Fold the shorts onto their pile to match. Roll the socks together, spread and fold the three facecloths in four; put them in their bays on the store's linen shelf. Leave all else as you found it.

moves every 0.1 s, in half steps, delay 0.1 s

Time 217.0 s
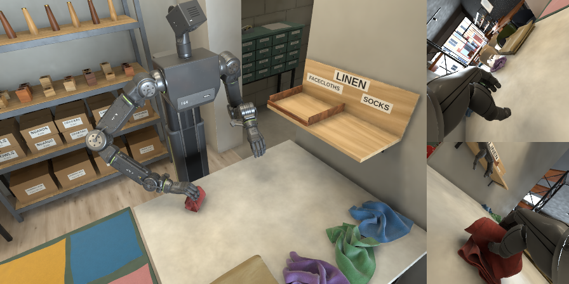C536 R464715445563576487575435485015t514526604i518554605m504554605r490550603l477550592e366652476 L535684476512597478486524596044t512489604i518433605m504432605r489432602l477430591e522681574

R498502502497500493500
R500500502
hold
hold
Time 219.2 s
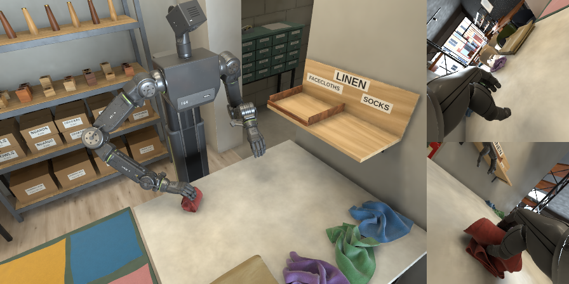C536 R459716446553584489582446483031t513517605i518561606m504561605r489561602l477562592e362646474 L535684476512597477486524596044t512489604i518433605m504432605r489432602l477430591e522681574

R487498505504500519500t500500499i500500499m500501500r500501500l500501500
R487500505504500521500t500496500i500505500m500506500r500506500l500506500
R489500504504500521500t500499500i500501500m500502500r500502500l500502500
R489498504504500521500t500495500i500506500m500506500r500506500l500506500
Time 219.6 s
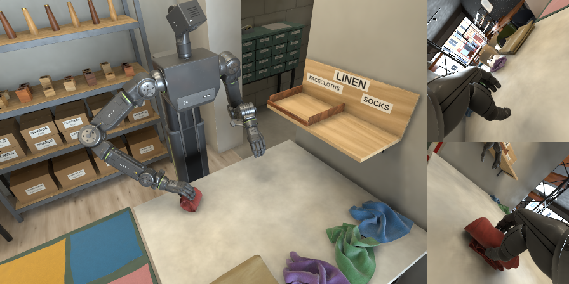C536 R456716446543590491588456482039t512514605i518565605m504565605r489565602l477567592e361642472 L535684476512597477486524596044t512489604i518433605m504432605r489432602l477430591e522681574

R487498503504500519500t500498500i500502500m500501500r500502500l500502500
R485498505504498519500t500495500i500505500m500505500r500505500l500505500
R484496507504500519500t500498500i500502500m500502500r500502500l500501500
R482496506504500519500t500495500i500504500m500504500r500504500l500504500
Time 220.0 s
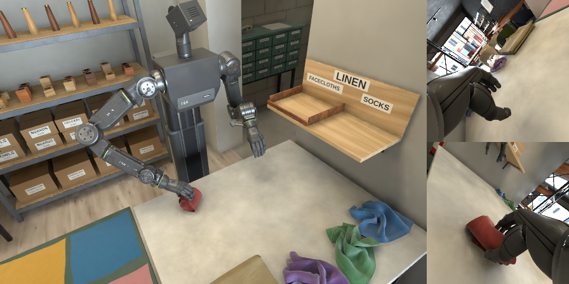C536 R454717447533594493592466481047t512510605i518569605m504569605r489570602l476572592e361638468 L535684476512597477486524596044t512489604i518433605m504432605r489432602l477430591e522681574

R480494506504500519500t500498500i500502500m500502500r500502500l500501500
R482492506504500521500t500496500i500504500m500504500r500504500l501501500
R485492505504500521500l501502499
R487492505504500517500t500497500l500503499
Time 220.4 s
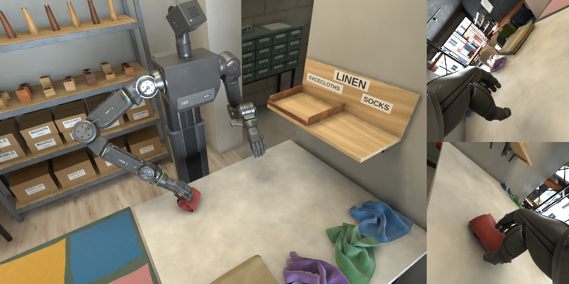C536 R451716448523597495595477481054t512506605i518573605m504573605r489574602l477574592e361633465 L535684476512597477486524596044t512489604i518433605m504432605r489432602l477430591e522681574

R489490506503500513500i500501500m500502500r500502500
R491488504502500509500i500501500m500501500r500501500l500501500
R493484505501500506500t500499500i500501500m500501500r500501500l500501500
R495482505501500504500t500499500
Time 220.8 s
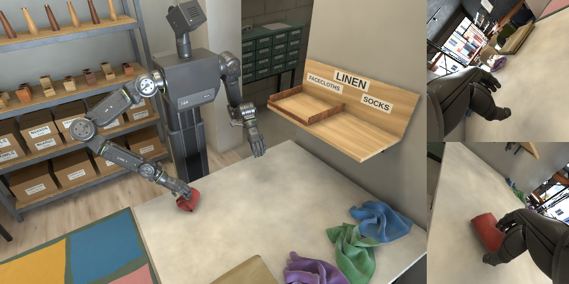C536 R449715448516599497597484480058t512504605i518575605m504575605r489576602l477577591e361630463 L535684475512597478486524596044t512489604i518433605m504432605r489432602l477430591e522681574

R495480505501500504500t500499500i500501500m500501500r500501500
R495478503501500504500
R497476503501500506500t500499500i500501500r500501500l500501500
R499474504
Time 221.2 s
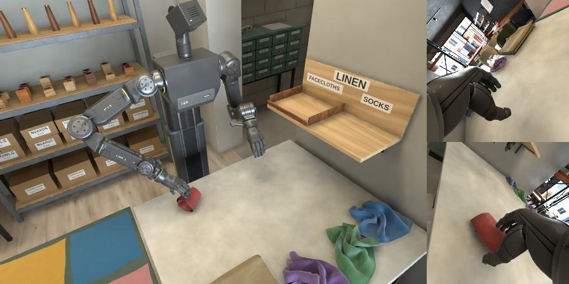C536 R448712448513599498597487480060t512503605i518576605m503576605r489576602l477578591e361626462 L535684475512597478486524596044t512489604i518433605m504432605r489432602l477430591e522681574

R500474502501500504500
R500480502
R500488502
hold
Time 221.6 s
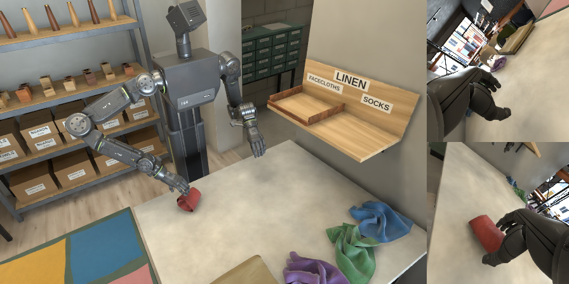C536 R447708448511599498597489480061t512503605i518576605m503576605r489577602l477578591e360624462 L535684476512597478486524596044t512489604i518433605m504432605r489432602l477430591e522681574

hold
hold
R497494487500502502500t500499500m500501500
R492488472500506502500i500501500r500501500
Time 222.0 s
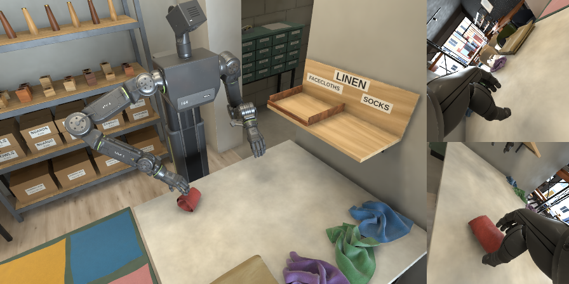C536 R447708448511599498597489480061t512502605i518576605m503576605r489577602l477578591e360624462 L535684475512597478486524596044t512489604i518433605m504432605r489432602l477430591e522681574

R486480452500510502500
R483476439498512500500t500499500i500501500m500501500r500501500l500502499
R480472430498514500500
R479470428498514500500t500499500i500501500m500501500r500501500
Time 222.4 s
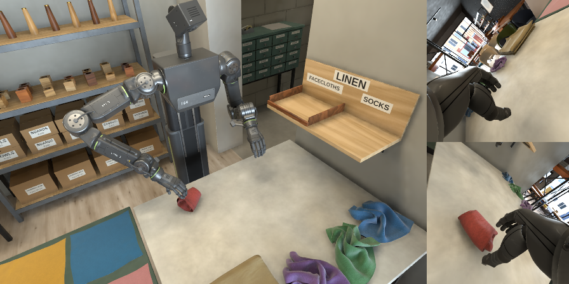C536 R445704439510599497596490474063t512501605i518577605m503577605r489578602l477577591e359621462 L535684475512597478486524596044t512489604i518433605m504432605r489432602l477430591e522681574

R477470427500516500500m500501500
R475470427500516500500
R475470427500518502500
R475468427498518502500
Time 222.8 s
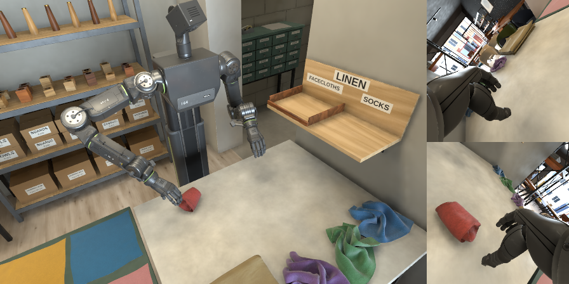C536 R441700427509599497593490466065t512501605i518578605m503578605r489578602l477577591e359618461 L535684475512597478486524596044t512489604i518433605m504432605r489432602l477430591e522681574

R473468428498518500500
R473468428498520500500
R470468430500520500500
R472468430500520500500
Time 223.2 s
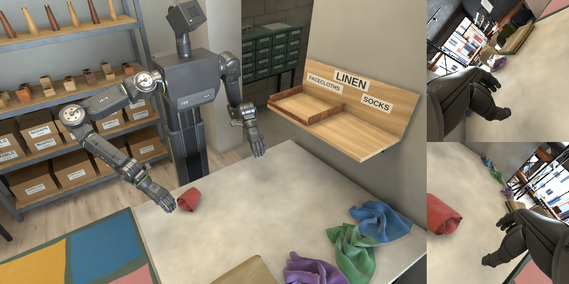C536 R437695415509599495589490456065t512501605i518578605m503578605r489578602l477577591e359616461 L535684476512597477486524596044t512489604i518433605m504432605r489432602l477430591e522681574

R474474441500516500500
R481478455498514500500
R489486475
hold
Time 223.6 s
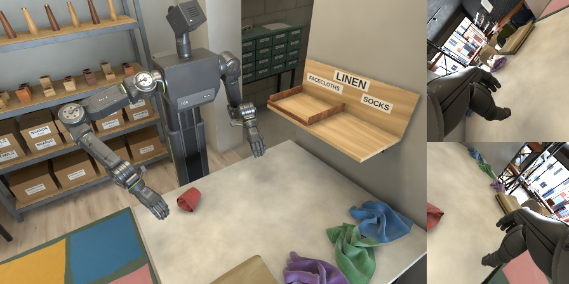C536 R433692407509599495586490449065t512501605i518578605m503578605r489578602l477577591e359615461 L535684475512597478486524596044t512489604i518433605m504432605r489432602l477430591e522681574

hold
hold
R500498502
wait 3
B504499500
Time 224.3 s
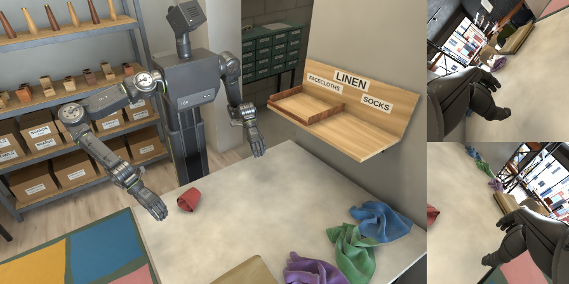C536 R433691406509599494585490448065t512501605i518578605m503578605r489578602l477577591e359615461 L535684475512597478486524596044t512489604i518433605m504432605r489432602l477430591e522681574

B514497500
B528493500
B541489500
B549487500
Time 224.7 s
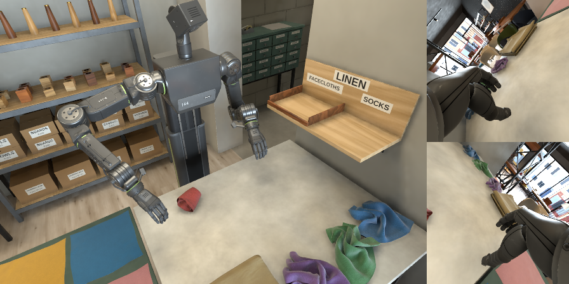C536 R435691397509599494585489448065t512501605i518578605m503578605r489578602l477577591e361615451 L537683467512597477486525596044t512489604i518433605m504432605r489432602l477430591e524681564

R504504493502500500500 B552487500
L500500500 B550488500
B543489500
B530492500
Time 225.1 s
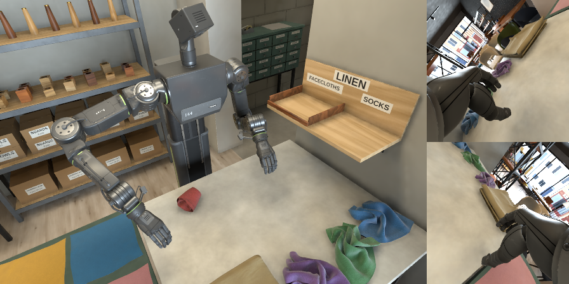C536 R441692375508600495585490448065t512501605i518578605m503578605r489578602l477577591e366615431 L543684444512597478486524596044t512489604i518433605m504432605r489432602l477430591e529681544

B515496500
hold
hold
hold
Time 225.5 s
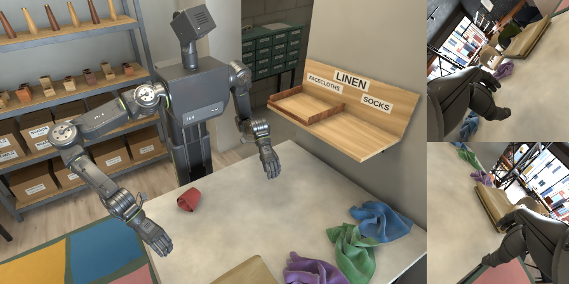C536 R441691372509599494585490448065t512501605i518578605m503578605r489578602l477577591e367615427 L543684442512597477486524596044t512489604i518433605m504432605r489432602l477430591e530681540

hold
hold
hold
hold
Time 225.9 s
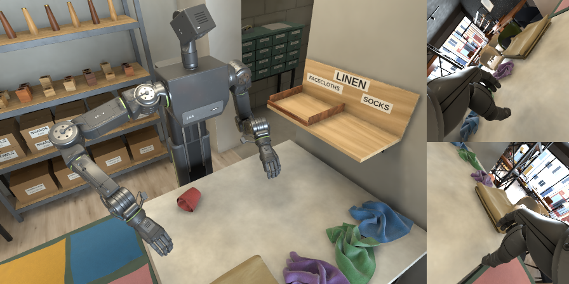C536 R442692372508599495585490448065t512501605i518578605m503578605r489578602l477577591e367615427 L543684441512597478486524596044t512489604i518433605m504432605r489432602l477430591e530681540

R499496506
hold
hold
hold
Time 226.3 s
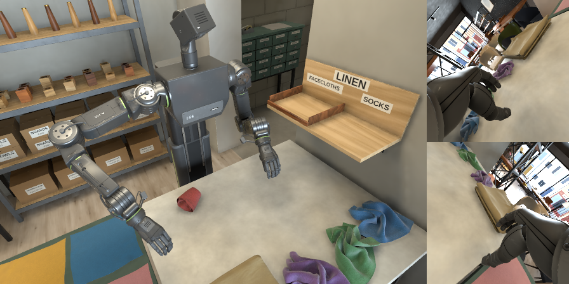C536 R441691372509599494585490448065t512501605i518578605m503578605r489578602l477577591e367615427 L543684441512597477486524596044t512489604i518433605m504432605r489432602l477430591e530681540

R502500502 L502502502
R502510502e500512500 L501512504e500512500
R501528504e500530500 L501528504e500530500
R502548502e500548498 L500548502e500546500
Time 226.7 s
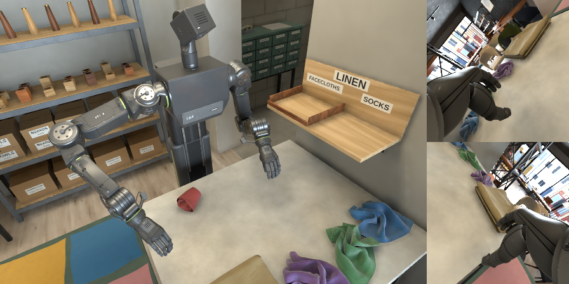C536 R441693372509599494585490448065t512501605i518578605m503578605r489578602l477577591e367617427 L543686441512597478486524596044t512489604i518433605m504432605r489432602l477430591e530683540

R500562502e502558498 L500562502e499554504
R500566502e502562498 L500566502e497556503
R500560502e500560500 L502562502e499556504
R500550502e500554502 L502552502e500556498
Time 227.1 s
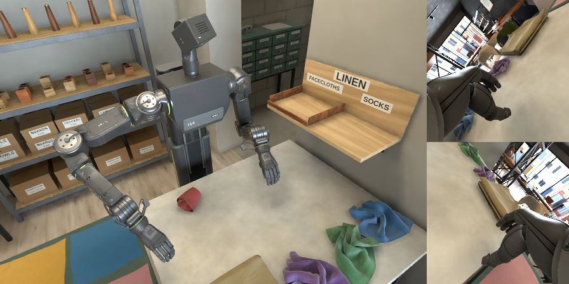C536 R441702372509599495585490448065t512501605i518578605m503578605r489578602l477577591e368624427 L543695441512597478486524596044t512489604i518433605m504432605r489432602l477430591e530689540

R502534502e497544503 L502536502e504552493
hold
hold
hold
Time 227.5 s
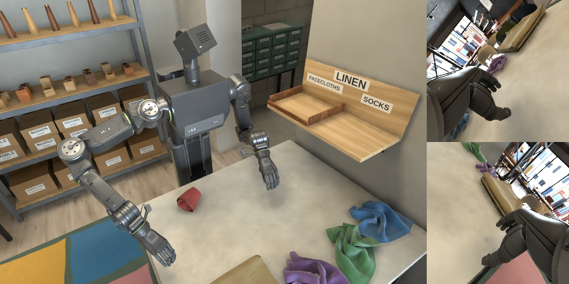C536 R441708372508599495585490448065t512501605i518578605m503578605r489578602l477577591e367631427 L543700441512597477486524596044t512489604i518433605m504432605r489432602l477430591e530697540

hold
L506502481502500502500t500501500
L514504456i500499500m500499500r500499500l500499500
L523508425503500505500t500501500e548502422
L527510406505502507500t500502500i500498500m500498500r500498500l500498500e558498404
